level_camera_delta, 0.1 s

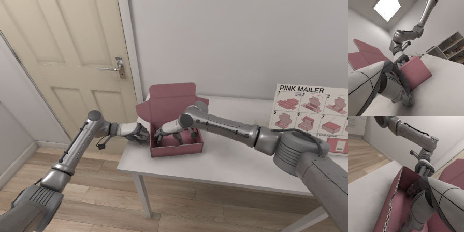R -23 629 490, -3 100 1, -99 -3 10, 93, tips 9 -9 133, 20 103 137, 6 97 134, -11 110 132. L -130 627 507, 62 78 4, -78 62 -5, 0, tips 19 -44 122, 22 -57 122, 7 -48 73, -11 -45 65. Base. Camera 645, 0 67 74, 100 0 0

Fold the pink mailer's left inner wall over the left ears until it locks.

R495503497499498503511t500499501i507519494m501528499r499505499 L502501501500500501500t500498500i500498500m500500501 B500500500
